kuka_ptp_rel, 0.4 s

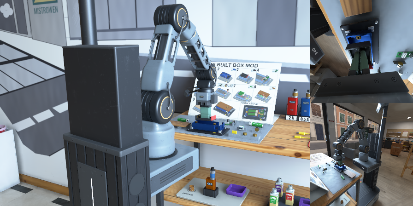R joints -4 16 121 -4 50 86, 418 15 918, -10 -6 -99, 98 17 -11, 2. Torso joints 468. Base. Camera -756 -711 1281, 74 64 -21, 65 -76 -3

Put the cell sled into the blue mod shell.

PTP_REL {A1 -0.07, A2 0.13, A3 0.49, A4 -0.31, A5 -0.64, A6 0.30}
GRIP(0.0)
